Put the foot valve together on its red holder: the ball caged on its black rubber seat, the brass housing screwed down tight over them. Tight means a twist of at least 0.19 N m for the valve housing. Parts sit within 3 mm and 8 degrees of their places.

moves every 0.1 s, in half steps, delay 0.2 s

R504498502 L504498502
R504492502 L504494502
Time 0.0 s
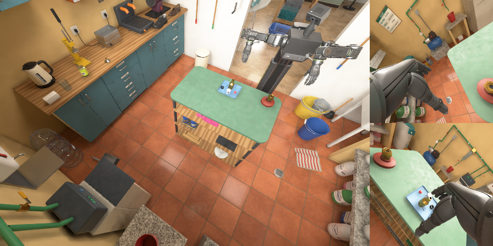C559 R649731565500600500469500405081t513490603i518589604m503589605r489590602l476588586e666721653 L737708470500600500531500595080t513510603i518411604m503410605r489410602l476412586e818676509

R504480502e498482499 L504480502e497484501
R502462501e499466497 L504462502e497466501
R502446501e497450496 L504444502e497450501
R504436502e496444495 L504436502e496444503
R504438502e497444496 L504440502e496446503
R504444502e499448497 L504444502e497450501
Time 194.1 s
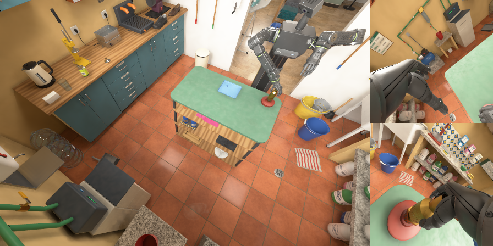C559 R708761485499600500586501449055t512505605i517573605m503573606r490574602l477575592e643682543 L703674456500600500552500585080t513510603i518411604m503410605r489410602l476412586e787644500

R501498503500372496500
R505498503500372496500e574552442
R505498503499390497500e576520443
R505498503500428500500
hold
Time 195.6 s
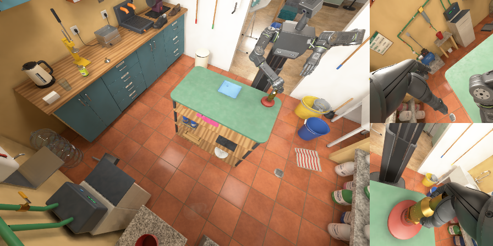C559 R707760485500600500589500546046t512510605i518569605m503567606r490567602l477568592e654698534 L703674456500600500552500585080t513510603i518411604m503410605r489410602l476412586e786644501

Rt501510499i500494500m501498499
Rt501516498i500491499m501496498
Rt501517498i500491499m500495499
R501498503500504500500t501517498i499490499m500493499r500498500l500498500
R501498503500538500500t501517497
R501500503500578500500e444488541
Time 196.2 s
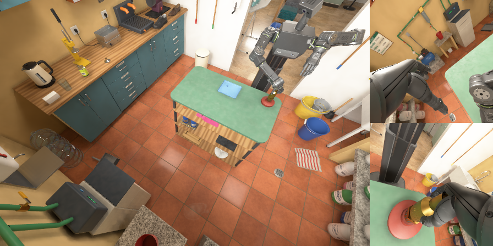C559 R707760485500600500589500546043t513512605i518568605m503567605r490562602l477564592e654698534 L703674456500600500552500585080t513510603i518411604m503410605r489410602l476412586e786644500

R500500504500610500500
R500498504498624499500e436450552 Le495506497
R501498503498624499500
R502500501498620499500e494386515
R504498502499600497500
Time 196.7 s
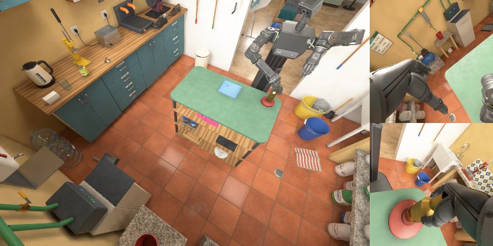C559 R707761485499600500600501495043t512512604i518568605m503567606r490560602l477562592e644694541 L703674456500600500552500585080t513510603i518411604m503410605r489410602l476412586e786645501

R504498502500574496500
R504500505502552496500e561402478
R502500505501542498500e527458492
R501498503500538500500
R501498503500540500500
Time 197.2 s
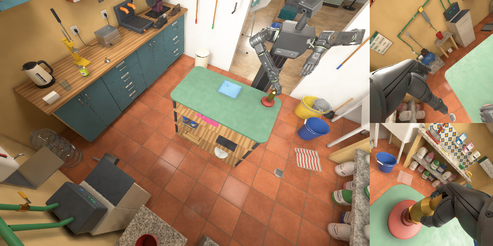C559 R707761485500600500575500434043t512511604i518568605m503566606r490560602l477562592e649671541 L703674456500600500552500585080t513510603i518411604m503410605r489410602l476412586e786644500

R502498501500540500500
R501500503500560500500e471560507
R502500501499590502500
R502498501499614502500e505562482
R500498500497628501500
